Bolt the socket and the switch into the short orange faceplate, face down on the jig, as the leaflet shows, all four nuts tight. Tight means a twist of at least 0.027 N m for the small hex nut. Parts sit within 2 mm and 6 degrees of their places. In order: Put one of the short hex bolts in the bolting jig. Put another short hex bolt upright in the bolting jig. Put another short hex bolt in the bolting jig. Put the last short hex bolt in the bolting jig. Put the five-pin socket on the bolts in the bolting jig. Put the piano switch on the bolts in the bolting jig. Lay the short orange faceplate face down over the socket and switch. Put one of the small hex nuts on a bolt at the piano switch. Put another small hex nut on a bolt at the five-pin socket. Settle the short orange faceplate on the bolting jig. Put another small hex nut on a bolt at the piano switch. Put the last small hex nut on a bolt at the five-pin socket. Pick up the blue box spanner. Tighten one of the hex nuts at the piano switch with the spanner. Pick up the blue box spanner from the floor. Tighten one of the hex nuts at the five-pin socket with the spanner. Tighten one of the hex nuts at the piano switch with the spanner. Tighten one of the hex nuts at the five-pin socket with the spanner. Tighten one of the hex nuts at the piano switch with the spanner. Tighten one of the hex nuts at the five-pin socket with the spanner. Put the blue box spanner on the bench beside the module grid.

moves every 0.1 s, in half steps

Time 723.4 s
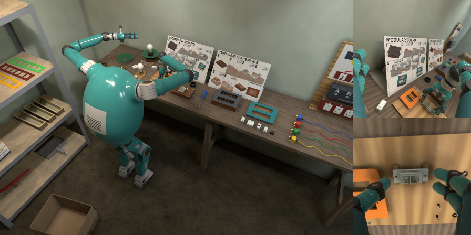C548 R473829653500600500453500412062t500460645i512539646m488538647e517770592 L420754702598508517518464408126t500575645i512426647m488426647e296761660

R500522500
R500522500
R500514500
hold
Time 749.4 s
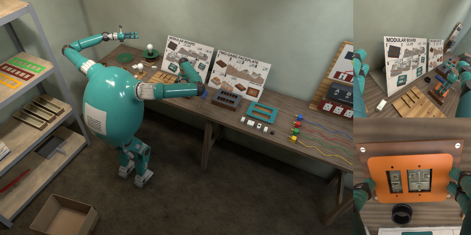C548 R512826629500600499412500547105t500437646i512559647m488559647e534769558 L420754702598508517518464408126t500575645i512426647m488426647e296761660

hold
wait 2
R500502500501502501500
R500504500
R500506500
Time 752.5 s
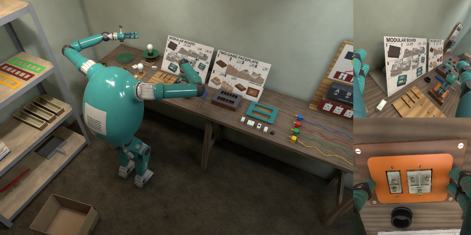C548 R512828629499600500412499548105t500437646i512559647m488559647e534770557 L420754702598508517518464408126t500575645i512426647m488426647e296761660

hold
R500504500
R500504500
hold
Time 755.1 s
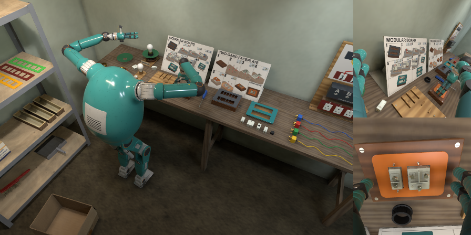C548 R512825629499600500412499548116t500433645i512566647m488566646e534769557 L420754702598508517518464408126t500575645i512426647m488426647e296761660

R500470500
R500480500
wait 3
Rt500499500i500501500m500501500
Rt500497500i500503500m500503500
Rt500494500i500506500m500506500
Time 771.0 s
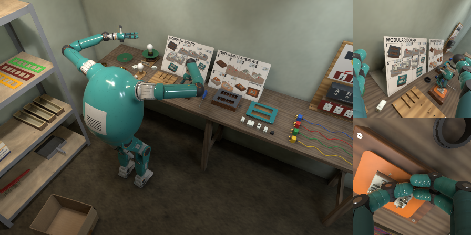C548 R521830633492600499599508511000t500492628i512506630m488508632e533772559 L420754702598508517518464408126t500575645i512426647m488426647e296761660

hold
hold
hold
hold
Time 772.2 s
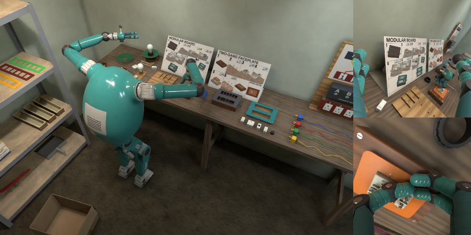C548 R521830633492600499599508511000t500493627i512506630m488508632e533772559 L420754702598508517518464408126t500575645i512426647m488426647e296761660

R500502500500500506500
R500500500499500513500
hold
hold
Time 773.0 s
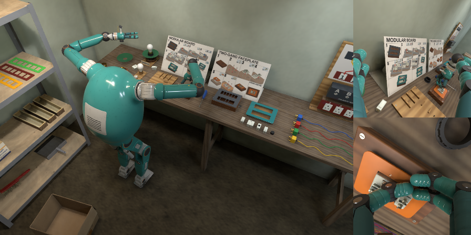C548 R521830633486599499598514511000t500493628i512506630m488507631e533773559 L420754702598508517518464408126t500575645i512426647m488426647e296761660

hold
Rm500499499
Rt500498501i500501500m500500499
Rt500497501i500504501m500503500
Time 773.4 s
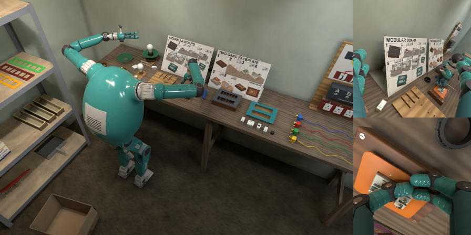C548 R521830633486599499598514511000t500493628i512506630m488507631e533773559 L420754702598508517518464408126t500575645i512426647m488426647e296761660

Rt500496501i500505501m500504500
Rt500496501
Rt500496501i500502500
hold
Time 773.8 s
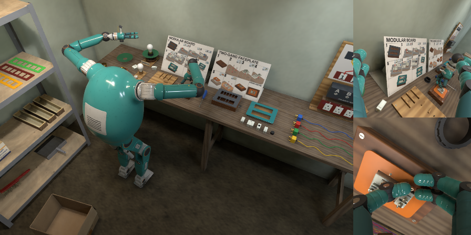C548 R521830633486599499598514511004t500489629i512510631m488511631e533772559 L420754702598508517518464408126t500575645i512426647m488426647e296761660

Rt500497501
hold
Rt500497502
hold
Rt500497502
Rt500497502
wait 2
R497498500
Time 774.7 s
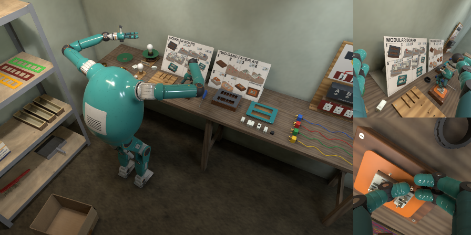C548 R521830633486599499598514511005t500489629i512510631m488511631e533772559 L420754702598508517518464408126t500575645i512426647m488426647e296761660

R497490500t500493501i500504500m500504500
R498478493t500491501
R502468486t500496500i500504500
R503478489t500500499
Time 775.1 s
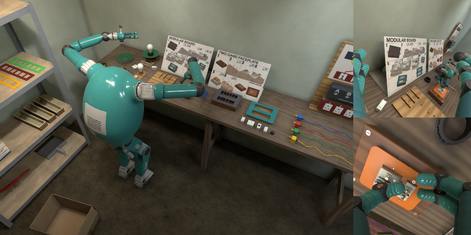C548 R521825631486599499598514511016t500481631i512514631m488514631e534770557 L420754702598508517518464408126t500575645i512426647m488426647e296761660

Rt500503499
hold
R500500500
hold
hold
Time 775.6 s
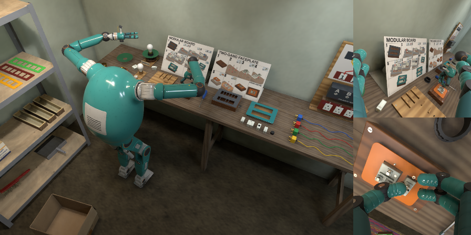C548 R521825631486599499598514511014t500484630i512515631m488514631e534770557 L420754702598508517518464408126t500575645i512426647m488426647e296761660

R496488502
R486476503503500497500
R454474511512498490500
R423480520521498484500
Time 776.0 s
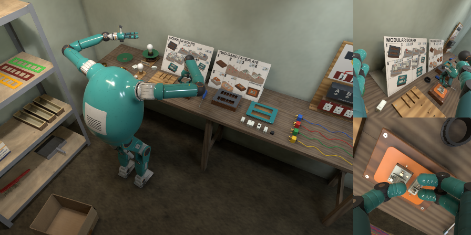C548 R514820632491600505599508512014t500484630i512515631m488515631e534769557 L420754702598508517518464408126t500575645i512426647m488426647e296761660

R402486525528496480500
R392490527529496478500
R390494528521496481500
R392498530510496487500e474512580
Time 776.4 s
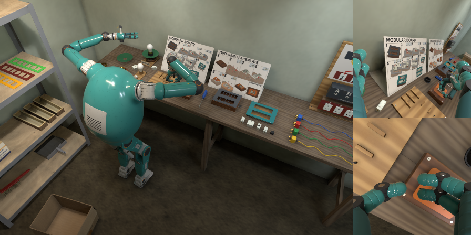C548 R491818639506597522598491515014t500484630i512515631m488515631e532771564 L420754702598508517518464408126t500575645i512426647m488426647e296761660

R392502532497494494500
R392502532487494502500
R395508532476494508500
R400516532472494509500
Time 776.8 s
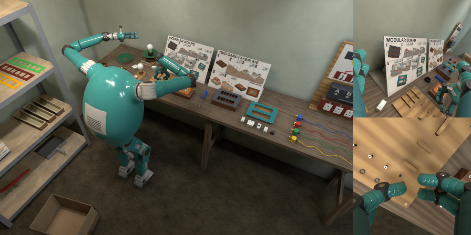C548 R468819645504599510598494520014t500484630i512515631m488515631e521774586 L420754702598508517518464408126t500575645i512426647m488426647e296761660

R417536526476496508500
R438554519485496507500
R469552509493498504500
R492538503
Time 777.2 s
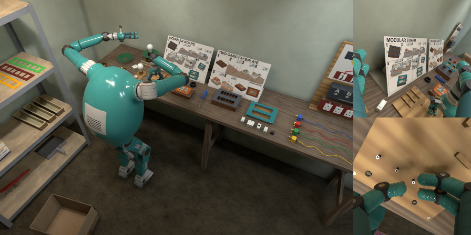C548 R457829648500600500597500523014t500484630i512515631m488515631e510780597 L420754702598508517518464408126t500575645i512426647m488426647e296761660

R500518500
R500506500
hold
hold
hold
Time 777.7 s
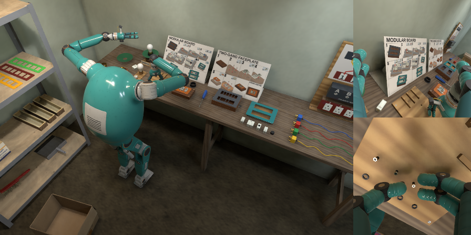C548 R457831649500600500597500523014t500484630i512515631m488515631e510781596 L420754702598508517518464408126t500575645i512426647m488426647e296761660

R501510496500498500500t500501499i500499499m500499499
R503520491500496500500
R503522494i500499500
R501516499t500501500m500499500
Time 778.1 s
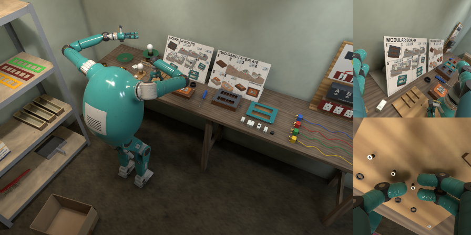C548 R457835647500600500597500524012t500485629i512514630m488514630e511783595 L420754702598508517518464408126t500575645i512426647m488426647e296761660

R500508500
hold
Ri500499500m500499500
Rt500502500i500498500m500498500
Rt500501500i500499500m500499500
hold
Ri500499500
Rm500499500
hold
Rt500501500
Ri500499500
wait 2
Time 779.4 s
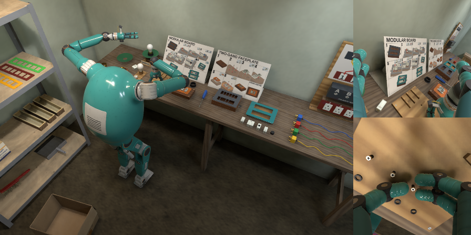C548 R457835647500600500597500524007t500487629i512511630m488511630e511783595 L420754702598508517518464408126t500575645i512426647m488426647e296761660

hold
R499502501
hold
R500500500
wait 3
R501500499
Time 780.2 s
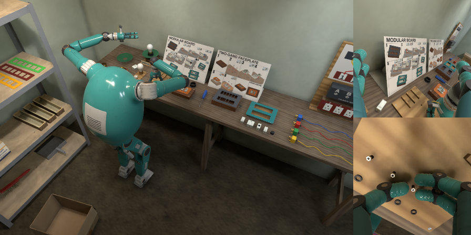C548 R457835647500600500597500524007t500487629i512511630m488511630e510783595 L420754702598508517518464408126t500575645i512426647m488426647e296761660

hold
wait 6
R501500499
hold
hold
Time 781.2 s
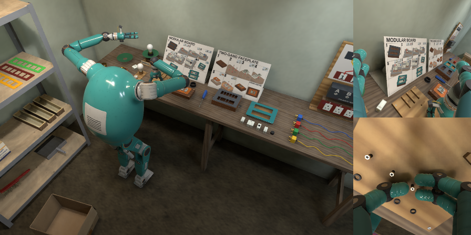C548 R458835647500600500597500524007t500487629i512511630m488511630e511783595 L420754702598508517518464408126t500575645i512426647m488426647e296761660

hold
hold
R500500500499500499500
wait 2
Rt500504500i500495500m500496500
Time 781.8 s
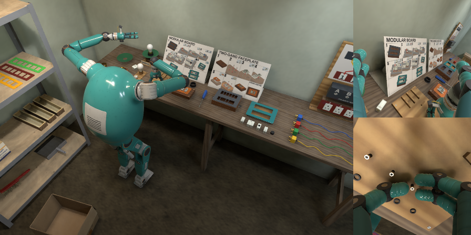C548 R458835647500600500597500524007t500487629i512511630m488511630e510783595 L420754702598508517518464408126t500575645i512426647m488426647e296761660

hold
Rt500504500i500495500m500495500
Rt500504500i500496500m500495500
Rt500499500i500501500m500500501
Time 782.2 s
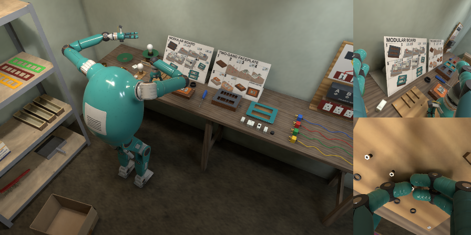C548 R458835647500600500597500524000t500491630i512505630m488508631e510783595 L420754702598508517518464408126t500575645i512426647m488426647e296761660

Rt500500499i500500499m500499499
hold
Rt500502500i500498500m500498499
hold
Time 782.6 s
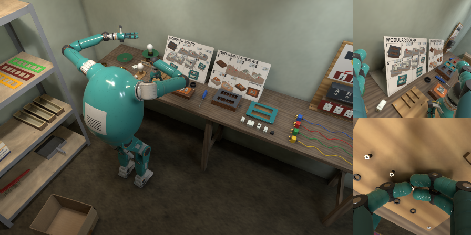C548 R458835647500600500597500524000t500491629i512505630m488508631e510783595 L420754702598508517518464408126t500575645i512426647m488426647e296761660

R500496500
R500492500t500501499
R501486501
R500482500e504484504
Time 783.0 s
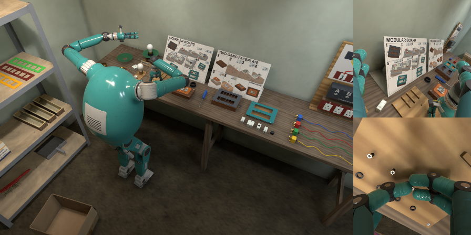C548 R458834647500600500597500524000t500491629i512504630m488508631e511783595 L420754702598508517518464408126t500575645i512426647m488426647e296761660

R500480500
R500484500
hold
R500498500
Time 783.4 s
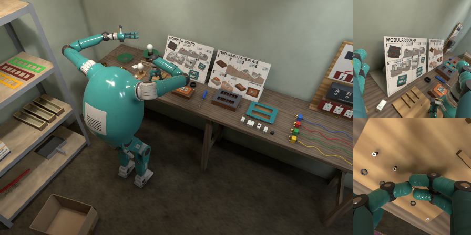C548 R458830647500600500597500524000t500491629i512504630m488508631e511780596 L420754702598508517518464408126t500575645i512426647m488426647e296761660

hold
hold
R500488500
R504474498
R524458495499500501500
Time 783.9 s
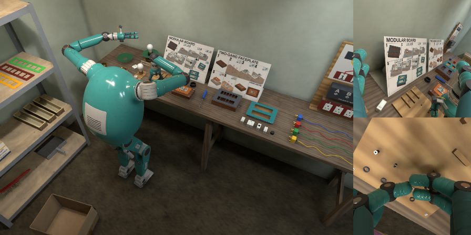C548 R459827647500600500597500524000t500491629i512504630m488508631e511779596 L420754702598508517518464408126t500575645i512426647m488426647e296761660

R546452489499502504500
R572466483499504504500
R590486478499504504500
R598496478499504507500
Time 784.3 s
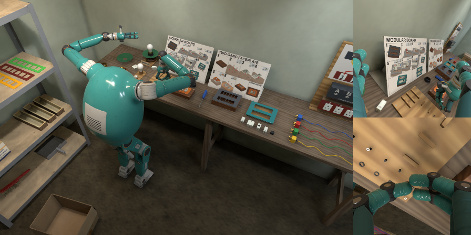C548 R472821644497600499597503522000t500491629i512504630m488508631e520775587 L420754702598508517518464408126t500575645i512426647m488426647e296762660

R598500478499504507500
R598502478500504506500
R598500478499504504500
R600500476497504506500
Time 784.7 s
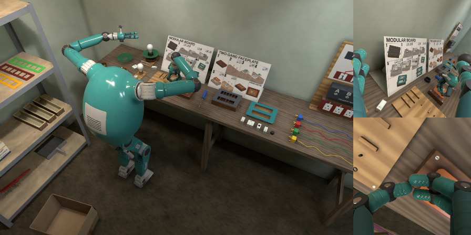C548 R497820638492600498598509519000t500491629i512504630m488508631e529773572 L420754702598508517518464408126t500575645i512426647m488426647e296762660

R597502476497504506500e523482444
R590510478499504504500
R577520483499504504500
R546528489
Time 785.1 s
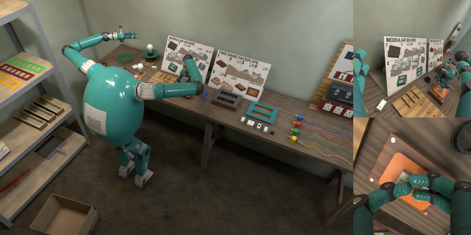C548 R515824634487599498598513516000t500491629i512504630m488508631e533771562 L420754702598508517518464408126t500575645i512426647m488426647e296761660

R518524495
R504514498
hold
R499502501
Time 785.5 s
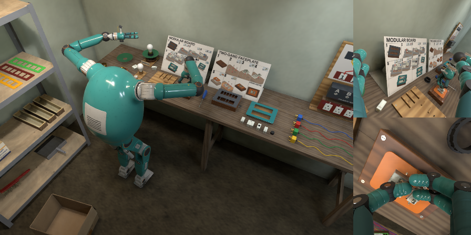C548 R516826634487599498598513516000t500491629i512504630m488508631e533772561 L420754702598508517518464408126t500575645i512426647m488426647e296761660

hold
hold
hold
R490506516
R481510529
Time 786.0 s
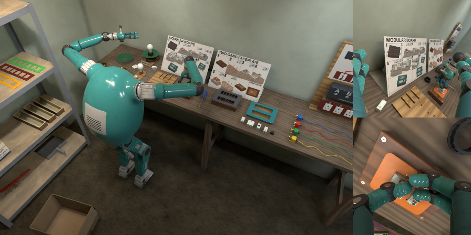C548 R515826634488599498598513516000t500491629i512504630m488508631e532773563 L420754702598508517518464408126t500575645i512426647m488426647e296761660

R485512522
R494510506
R498508496
R498504496
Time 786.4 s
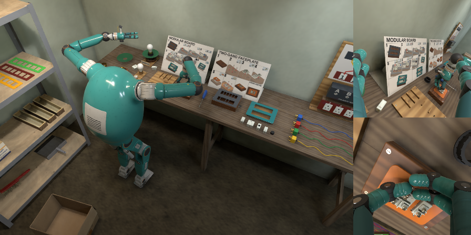C548 R513829637488599497598513516000t500491629i512504630m488508631e531774565 L420754702598508517518464408126t500575645i512426647m488426647e296761660

hold
hold
R500500497501500501500
hold
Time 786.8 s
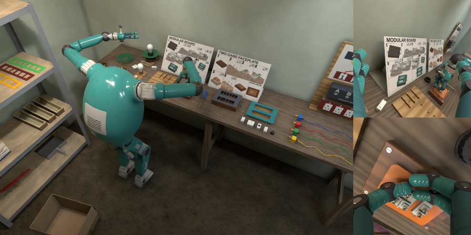C548 R513829637487599498598513516000t500491629i512504630m488508631e531775564 L420754702598508517518464408126t500575645i512426647m488426647e296761660

hold
hold
R499502499
R499504499
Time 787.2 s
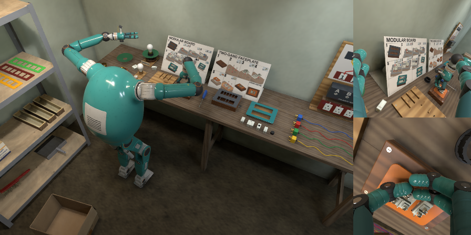C548 R512829637487599498598513516000t500491629i512504630m488508631e531775564 L420754702598508517518464408126t500575645i512426647m488426647e296761660

hold
hold
R500502500
hold
hold
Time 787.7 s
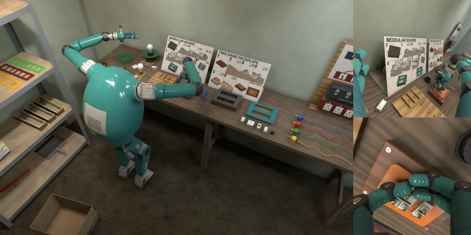C548 R513830637487599498598513516000t500491629i512504630m488508631e531775564 L420754702598508517518464408126t500575645i512426647m488426647e296761660

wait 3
Rm500499499
Rt500499500m500499500
Rt500498500i500502500m500502500
Rt500497500i500503500m500503500
Rt500497500i500503500
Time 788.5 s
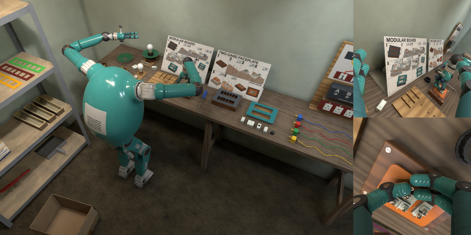C548 R513830637487599498598513516000t500490629i512506630m488509631e531775564 L420754702598508517518464408126t500575645i512426647m488426647e296761660

hold
hold
Rt500497501
hold
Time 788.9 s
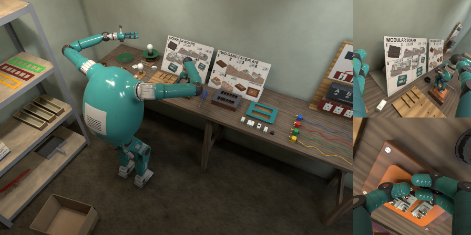C548 R513830637487599498598513516003t500489628i512507630m488511631e531775564 L420754702598508517518464408126t500575645i512426647m488426647e296761660

Rt500497502
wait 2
R499498499t500497502
R500494500
R501484496t500492502i500507500m500505500
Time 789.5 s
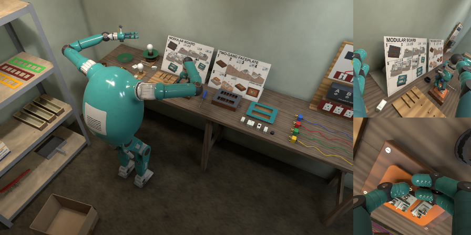C548 R513830637487599498598513516004t500488629i512507630m488511631e531775564 L420754702598508517518464408126t500575645i512426647m488426647e296761660

R501474487t500491501
R501474484m500504499
hold
Rt500501500
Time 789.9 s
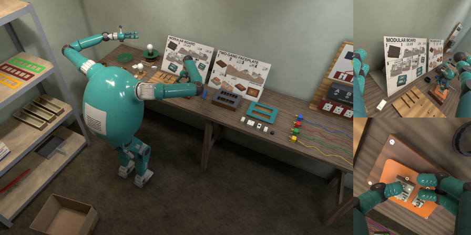C548 R513825635487599498598513516019t500479630i512514630m488515631e532772562 L420754702598508517518465408126t500575645i512426647m488426647e296761660

Rt500504499i500501500
Rt500505499
hold
hold
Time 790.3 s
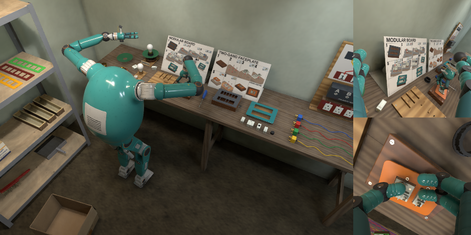C548 R513825635487599498598513516015t500483629i512515630m488515630e532773562 L420754702598508517518464408126t500575645i512426647m488426647e296761660

R500488500
R500476500
R500466500
R500466500t500495500i500505500m500504500
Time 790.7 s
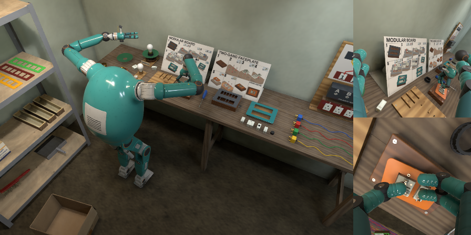C548 R513820635487599498598513516014t500484629i512515630m488515630e533771562 L420754702598508517518464408126t500575645i512426647m488426647e296761660

R500480497500504500500t500487500i500513500m500513500
R498494496500510497500t500481504i500521506m500521506
R498500490500518494500t500481511i500522515m500522515
R497500486500524492500t500473515i500524514m500523514
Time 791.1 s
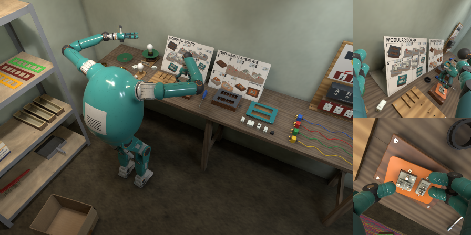C548 R513818634489599499599511508050t500467634i512534637m488534637e533769561 L420754702598508517518464408126t500575645i512426647m488426647e296761660

R495498485501530490500t500472511i500528509m500528509
R494498483501534490500t500475506i500524504m500524504
R495500482503534491500t500482501i500516501
R495502482504534490500t500489500i500510500m500510500e505490480
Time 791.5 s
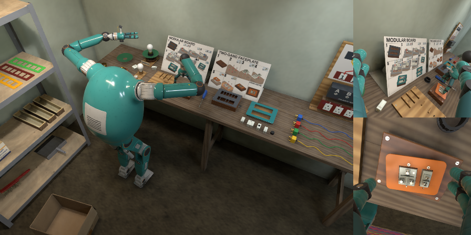C548 R512818630497600502599503484111t500435646i512563647m488564647e534769558 L420754702598508517518464408126t500575645i512426647m488426647e296761660

R495508485503530491500
R497512486503526494500t500498500
R497516492501516496500
R500512497i500501500
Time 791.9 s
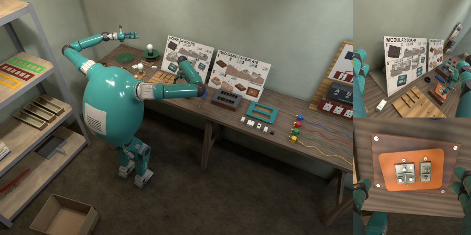C548 R511820627503600504594498466121t500430646i512568647m488568647e535768555 L420754702598508517518464408126t500575645i512426647m488426647e296761660

hold
hold
R499500501
hold
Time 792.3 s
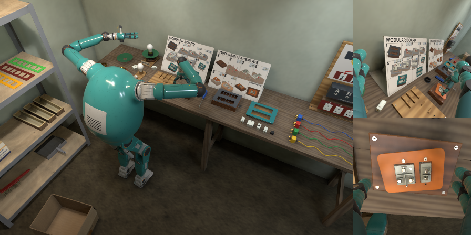C548 R511821627503600504594498466121t500430645i512569647m488568647e535769555 L420754702598508517518464408126t500575645i512426647m488426647e296761660

hold
hold
R503512500499494499500t500501500i500499500
R503522500500490497500
R503528500
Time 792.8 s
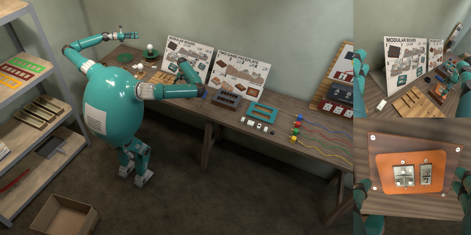C548 R512823627504600504595497470120t500431646i512568647m488568647e534770555 L420754702598508517518464408126t500575645i512426647m488426647e296761660

R501526501
R500524500
R500520500
hold
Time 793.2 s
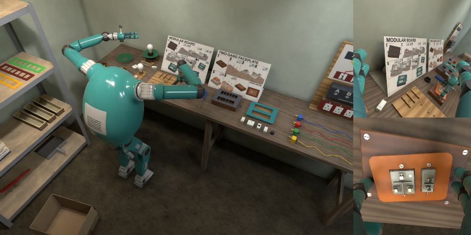C548 R512828627504600504595497470120t500431646i512568647m488568647e534772555 L420754702598508517518464408126t500575645i512426647m488426647e296761660

hold
R500500500
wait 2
Rt500505500i500495500m500496500
hold
Ri500495500m500496500
